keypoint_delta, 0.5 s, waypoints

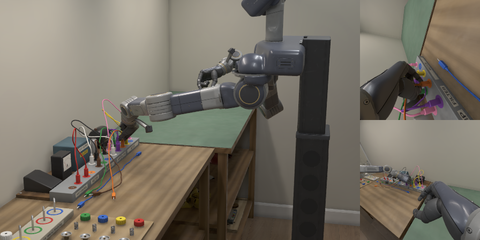R 111 439 2394, -17 69 -70, -98 -18 7, 14, tips 15 26 124, 15 67 126, 6 44 74, -10 41 66, -21 39 60. L -241 616 2181, -53 81 25, -40 2 -92, 0, tips 5 -41 121, 16 -59 126, 7 -44 67, -10 -42 60, -21 -40 54. Base. Camera 681, 0 24 97, 100 0 0

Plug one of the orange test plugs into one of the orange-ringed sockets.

R499499500496500500505502499t500500500i500500500m500500500r500500500l500500500 L506481498492499490503498514t511514503i499492499m499500508r500502505l501500505 B500500500
